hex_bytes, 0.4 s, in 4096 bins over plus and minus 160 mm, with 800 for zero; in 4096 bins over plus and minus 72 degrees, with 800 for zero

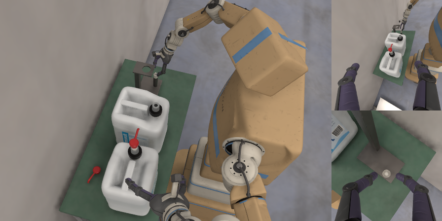R 8 1323 1054, -38 92 -13, -34 0 94, 42, tips 0 -29 146, 0 29 146. L 9 796 259, -28 64 71, 96 25 15, 126, tips 0 75 146, 0 -74 147. Base. Camera 2072, 4 86 51, 100 -4 0

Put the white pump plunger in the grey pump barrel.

8107F880E800800800AAC800800800800800800800800800800800800000800800800800800800800800800
